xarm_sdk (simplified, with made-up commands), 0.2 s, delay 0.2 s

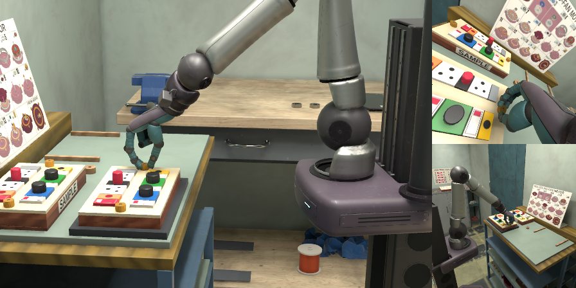R 489 -48 71, 0 0 -100, 91 -42 0, 9, tips 12 36 123, 24 57 124, 6 61 124, -10 43 56, -22 42 51. Base. Camera 510 1387 547, -12 -95 -29, -99 12 0
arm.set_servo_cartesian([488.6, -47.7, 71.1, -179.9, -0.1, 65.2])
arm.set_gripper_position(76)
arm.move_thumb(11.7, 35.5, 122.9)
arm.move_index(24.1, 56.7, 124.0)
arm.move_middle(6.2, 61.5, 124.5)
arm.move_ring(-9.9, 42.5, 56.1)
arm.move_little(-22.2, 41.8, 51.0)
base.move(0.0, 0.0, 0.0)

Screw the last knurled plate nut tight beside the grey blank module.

arm.set_servo_cartesian([490.1, -48.0, 71.7, -179.9, -0.1, 50.4])
arm.set_gripper_position(0)
arm.move_thumb(27.8, 58.5, 113.9)
arm.move_index(21.5, 47.6, 120.2)
arm.move_middle(5.2, 47.2, 118.4)
arm.move_ring(-9.9, 42.7, 56.0)
arm.move_little(-21.8, 41.8, 51.0)
base.move(0.1, -0.3, 0.0)
